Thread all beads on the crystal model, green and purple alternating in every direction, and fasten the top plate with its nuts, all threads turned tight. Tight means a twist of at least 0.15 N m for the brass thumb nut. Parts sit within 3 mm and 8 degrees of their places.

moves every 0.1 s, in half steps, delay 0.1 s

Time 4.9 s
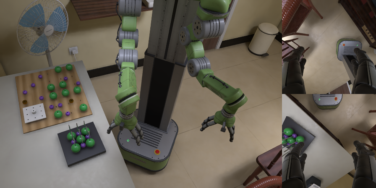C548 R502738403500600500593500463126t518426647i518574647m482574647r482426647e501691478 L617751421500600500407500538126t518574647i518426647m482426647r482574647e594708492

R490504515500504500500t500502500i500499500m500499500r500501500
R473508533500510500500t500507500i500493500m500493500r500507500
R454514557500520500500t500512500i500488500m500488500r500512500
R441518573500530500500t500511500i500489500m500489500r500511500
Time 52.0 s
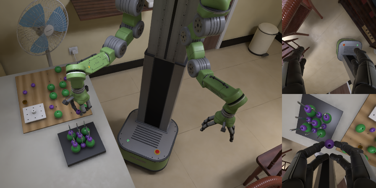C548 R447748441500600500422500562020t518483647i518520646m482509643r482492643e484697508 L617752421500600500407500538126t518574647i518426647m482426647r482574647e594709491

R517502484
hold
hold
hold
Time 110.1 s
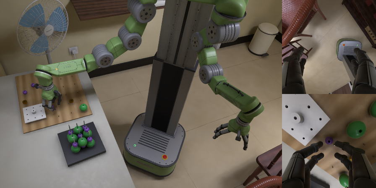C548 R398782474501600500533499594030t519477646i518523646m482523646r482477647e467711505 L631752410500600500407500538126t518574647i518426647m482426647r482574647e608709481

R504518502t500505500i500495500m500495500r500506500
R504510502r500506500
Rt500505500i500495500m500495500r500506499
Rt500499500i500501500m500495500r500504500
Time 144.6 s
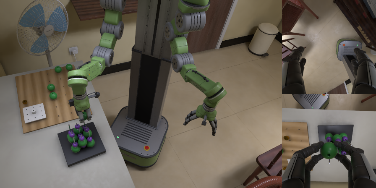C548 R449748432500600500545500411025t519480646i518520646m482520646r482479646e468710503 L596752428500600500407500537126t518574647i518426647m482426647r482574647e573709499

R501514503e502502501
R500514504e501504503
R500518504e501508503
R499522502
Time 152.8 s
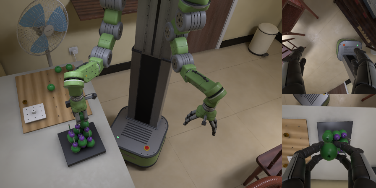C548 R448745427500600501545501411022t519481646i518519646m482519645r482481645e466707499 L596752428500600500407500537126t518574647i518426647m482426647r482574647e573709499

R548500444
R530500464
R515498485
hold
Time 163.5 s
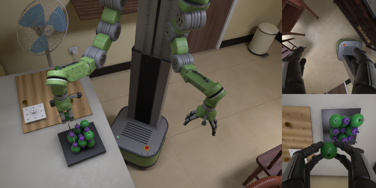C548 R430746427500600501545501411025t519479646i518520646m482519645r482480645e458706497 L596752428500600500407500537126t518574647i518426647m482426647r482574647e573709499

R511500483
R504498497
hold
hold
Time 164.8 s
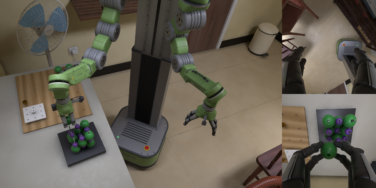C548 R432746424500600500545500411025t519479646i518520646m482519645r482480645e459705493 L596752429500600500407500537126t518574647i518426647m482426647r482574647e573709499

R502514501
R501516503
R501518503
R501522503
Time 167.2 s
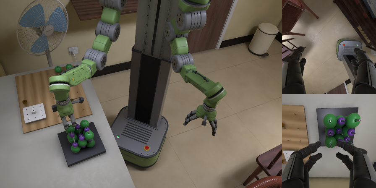C548 R431748426500600499545500411040t518472647i518528646m482527647r482472647e459708495 L597752428500600500407500537126t518574647i518426647m482426647r482574647e573709499

R447498599
R445514609
R444520610503498499500
R444524610
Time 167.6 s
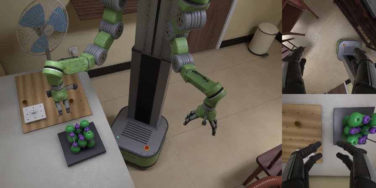C548 R420748447500600499545499411040t518472647i518528647m482528647r482472647e458711508 L596752429500600500407500537126t518574647i518426647m482426647r482574647e573709499

R445526609
R445528609
R445528609
R446528610
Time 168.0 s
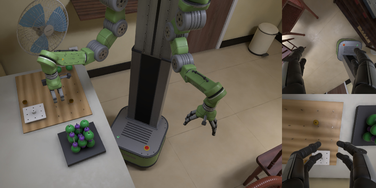C548 R408754470500600499546499411040t518472647i518528647m482528647r482472647e458716521 L596752429500600500407500537126t518574647i518426647m482426647r482574647e573709499

R448528611
R451528610
R454526612502498501500
R460524614
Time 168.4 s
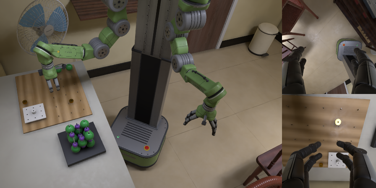C548 R396759493500600499546499411040t518472647i518528647m482528647r482472647e459719531 L596752429500600500407500537126t518574647i518426647m482426647r482574647e573709499

R465524617
R470524620
R476522621
R485522621
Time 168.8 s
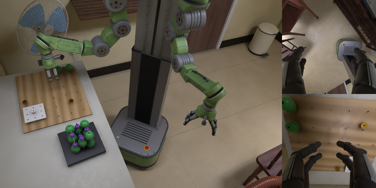C548 R389765518500600499546499411040t518472647i518528647m482528647r482472647e460720538 L596752429500600500407500537126t518574647i518426647m482426647r482574647e573709499

R492520622
R494520617
R497520607
R499522583
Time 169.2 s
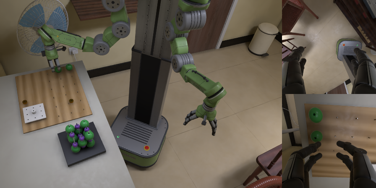C548 R386769543500600499546499411040t518472647i518528647m482528647r482472647e462721543 L596752429500600500407500537126t518574647i518426647m482426647r482574647e573709499

R499524554
R498518529
R501508512
Re503474499
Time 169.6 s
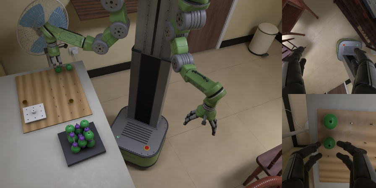C548 R386773554500600500546500411040t518472647i518528647m482528647r482472647e461722546 L596751429500600500407500537126t518574647i518426647m482426647r482574647e573709499

hold
Re500472500
Re500472500
Re500472500
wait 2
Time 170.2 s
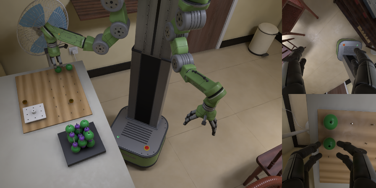C548 R386773554500600500546500411040t518472647i518528647m482528647r482472647e462722546 L596752429500600500407500537126t518574647i518426647m482426647r482574647e573709499

R503510499
R503524499
R502534501
R502538501
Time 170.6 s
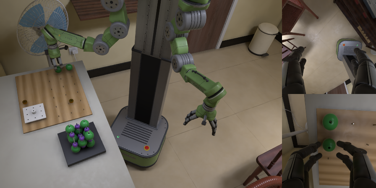C548 R386777553500600500546500411040t518472647i518528647m482528647r482472647e462723546 L596752429500600500407500537126t518574647i518426647m482426647r482574647e573709499

R502532501
R502524501t500504500i500496500m500497500r500504500
R502516501t500506500i500494500m500491500r500506500
R502508501500498500500t500506500m500490500
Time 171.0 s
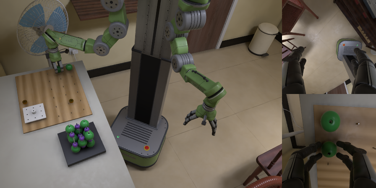C548 R386784553500600500546500411036t518474647i518526647m482527647r482474647e463725546 L596751429500600500407500537126t518574647i518426647m482426647r482574647e573709499

R502504501t500506500i500494500m500495500r500506500
Rt500500499i500494500m500501500r500506500
Rt500504498i500495498m500494498r500505498
Rt500509497i500488496m500485495r500511496
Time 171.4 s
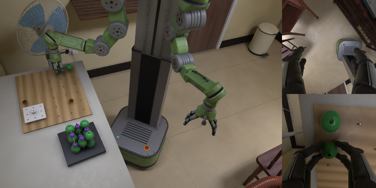C548 R386784553500600500547500412029t518477647i518522647m482523647r482479647e462725546 L596752429500600500407500537126t518574647i518426647m482426647r482574647e573709499

Rt500514495i500482493m500479492r500517493
Rr500518493
R500494500
R500482500
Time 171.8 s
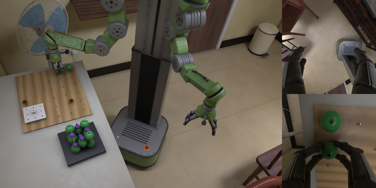C548 R386784553501600500547500412024t519480646i518520646m482520646r482480646e462725546 L596751429500600500407500537126t518574647i518426647m482426647r482574647e573709499

R502466501
R502440496
R503420486
R504424450
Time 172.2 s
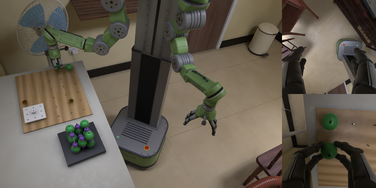C548 R386775553500600500547500412024t519480646i518520646m482520646r482480646e462723546 L596751429500600500407500537126t518574647i518426647m482426647r482574647e573709499

R507442413
R510462392
R512476384
R516482380498502499500
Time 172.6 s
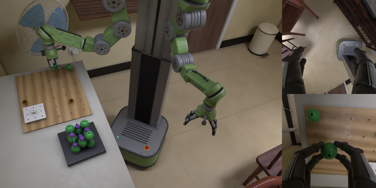C548 R388764534500600501547501412024t519480646i518520646m482520646r482480646e462720543 L596752429500600500407500537126t518574647i518426647m482426647r482574647e573709499

R520480381
R525480384
R530478384
R533478386
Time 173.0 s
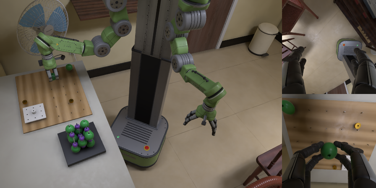C548 R393760508500600501546501411024t519480646i518520646m482520646r482480646e461720537 L596752429500600500407500537126t518574647i518426647m482426647r482574647e573709499

R538476386e491480466 Le500502500
R543474389
R547474391
R550474393
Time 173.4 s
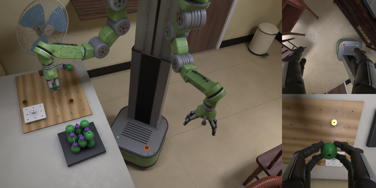C548 R401755483500600501546501411024t519480646i518520646m482520646r482480646e459716529 L596752428500600500407500537126t518574647i518426647m482426647r482574647e573709499

R555472393
R556472394
R555472396498502499500
R555472396
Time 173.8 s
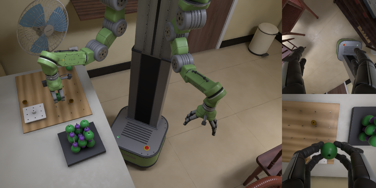C548 R413749460500600501546501411024t519480646i518520646m482520646r482480646e458713519 L596752429500600500407500537126t518574647i518426647m482426647r482574647e573709499

R558476395
R557482397
R555488396
R556496394
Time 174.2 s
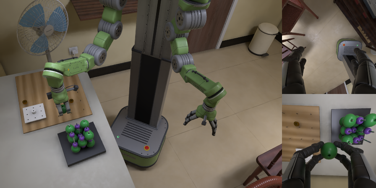C548 R425745437500600501545501411024t519480646i518520646m482520646r482480646e458708504 L596752428500600500407500537126t518574647i518426647m482426647r482574647e573709499

R555500396i501483494m501482494r501517494
R552500403
R548500414
R536500436
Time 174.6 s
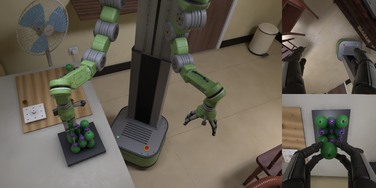C548 R437745415500600502545501411024t519480646i518520646m482520646r482480646e459703487 L596752428500600500407500537126t518574647i518426647m482426647r482574647e573709499

R524500459
R510498481
Rt499511497i501483494m501482494r501517494
Ri501483494m501482494r501517494
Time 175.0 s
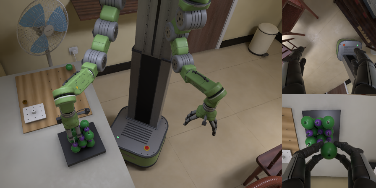C548 R441746407500600501545501411024t519480646i518520646m482520646r482480646e461697480 L597752428500600500407500537126t518574647i518426647m482426647r482574647e573709499

Ri501483493m501482493r501517494
Rt499511496i501483494m501482493r501517494
Ri501483494m501482493r501517494
Ri501484494m501482494r501517494
R500498504i501484494m501482494r501517494
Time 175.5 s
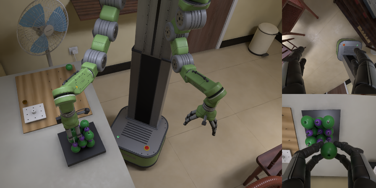C548 R441746407500600500545500411024t519480646i518520646m482519646r482480646e461697480 L596752428500600500407500537126t518574647i518426647m482426647r482574647e573709499

Ri501484494m501482494r501517494
Ri501484494m501482493r501517494
Ri501484494m501482493r501517494
Ri502484494m502482493r502517494
R498506504i502484494m502482493r502517494
R499516502i502484494m502482493r502517494
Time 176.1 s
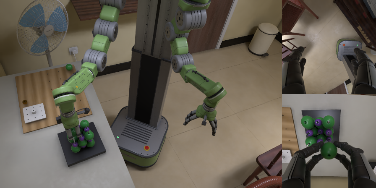C548 R441746407500600500545500411024t519480646i518520646m482519646r482480646e461698480 L596752428500600500407500537126t518574647i518426647m482426647r482574647e573709499

R501520503i502484494m502482493r502517494
R501518503i502484494m502482494r502517494
R500516504i502484494m502482494r502517494
R498514504i502484494m502482493r502517494
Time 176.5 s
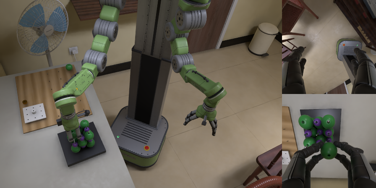C548 R441750407500600500545500411024t519480646i518520646m482519646r482480646e461699481 L596752428500600500407500537126t518574647i518426647m482426647r482574647e573709499

R499516502i502484494m502482493r502517494
R501520503i502484494m502482493r502517494
R500526504i502484494m502482493r502517494
R501534503i502484494m502482493r502517494
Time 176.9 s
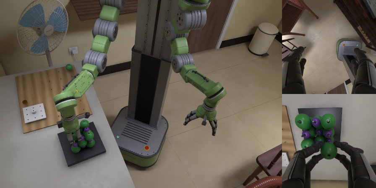C548 R441754407500600500545500411024t519480646i518520646m482519646r482480646e461700481 L596752428500600500407500537126t518574647i518426647m482426647r482574647e573709499

R501532503t500506498i501492497m501491497r501509497
R501520503t501500500i500499500m500499500r500501500
R500508504t500499500i500501500m500501500r500499500
Rt499498500i500501500m500501500r500499500
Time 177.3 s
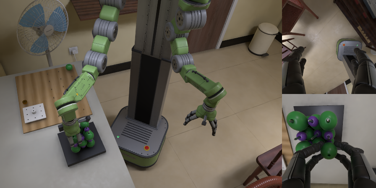C548 R441760407500600500545500411025t519479646i518520646m482520646r482479646e461701482 L596752428500600500407500537126t518574647i518426647m482426647r482574647e573709499

Rt499498500i500502500m500502500r500498500
Rt500497500i500502500m500502500r500498500
Rt500494500i500506500m500506500r500494500
Rt500496500m500507500r500494500
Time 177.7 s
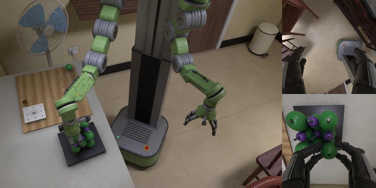C548 R441761407500600500545500411031t519476647i518523646m482523647r482476647e461701482 L596752428500600500407500537126t518574647i518426647m482426647r482574647e573709499

R499498502m500504500r500496500
Rr500499500
hold
hold
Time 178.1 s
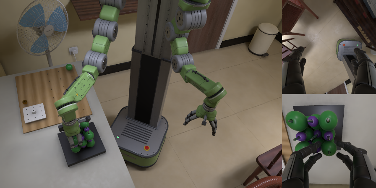C548 R441761407500600500545500411040t519472647i518528647m482529647r482471647e461701482 L596752428500600500407500537126t518574647i518426647m482426647r482574647e573709499

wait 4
R501482503
R501462503
R501448503
R498442508500502500500
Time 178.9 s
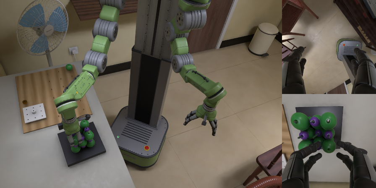C548 R441756407500600500545500411040t519472647i518528646m482529647r482472647e461700482 L596752428500600500407500537126t518574647i518426647m482426647r482574647e573709499

R485448533
R470462561
R455482589
R446496605
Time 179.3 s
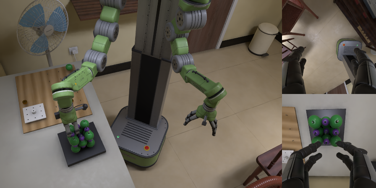C548 R437746415500600499545499411040t519472647i518528646m482529647r482472647e460702486 L597752428500600500407500537126t518574647i518426647m482426647r482574647e573709499

R443504612
R443506612
R444512610
R445518609
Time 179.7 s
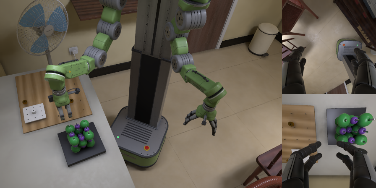C548 R424747439500600498545499411040t519472647i518528646m482529647r482472647e458710502 L596752429500600500407500537126t518574647i518426647m482426647r482574647e573709499

R445522609
R446524610
R445526611502502501500
R445528611
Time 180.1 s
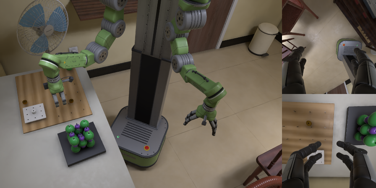C548 R412751462500600499544499410040t519472647i518528646m482529647r482472647e458715517 L596752429500600500407500537126t518574647i518426647m482426647r482574647e573709499

R446528610
R448526611
R452526612
R458526613
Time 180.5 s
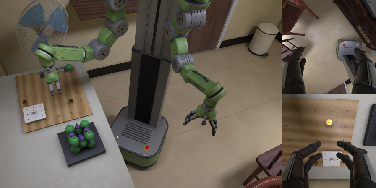C548 R401757485500600499544499410040t519472647i518528646m482529647r482472647e459719528 L596752429500600500407500537126t518574647i518426647m482426647r482574647e573709499

R466526615
R473524619
R484522620502502501500
R494522622
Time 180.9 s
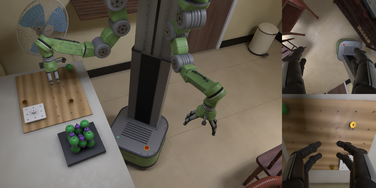C548 R393762510500600499544499410040t519472647i518528646m482529647r482472647e461721537 L596752429500600500407500537126t518574647i518426647m482426647r482574647e573709499

R506522621
R518520620
R529518620
R536516616
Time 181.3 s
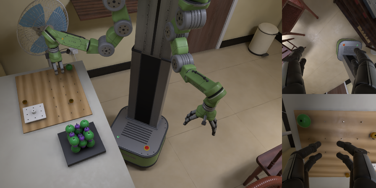C548 R395766536500600498543499410040t519472647i518528646m482529647r482472647e468723543 L596752429500600500407500537126t518574647i518426647m482426647r482574647e573709499

R536518607
R531520596
R522524569503502499500
R513524543
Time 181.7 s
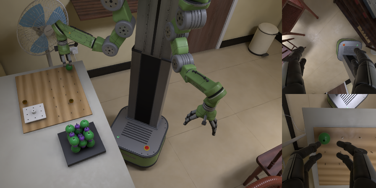C548 R402770557500600499543499410040t519472647i518528646m482529647r482472647e475724545 L596752429500600500407500537126t518574647i518426647m482426647r482574647e573709499

R506516519
hold
hold
hold
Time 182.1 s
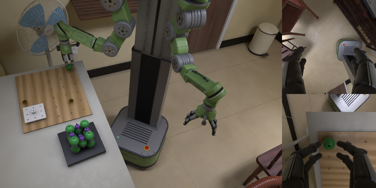C548 R403773561500600499542499409040t519472647i518528646m482529647r482472647e476724545 L596752429500600500407500537126t518574647i518426647m482426647r482574647e573709499

hold
hold
R501512503
R501524503
R502536501
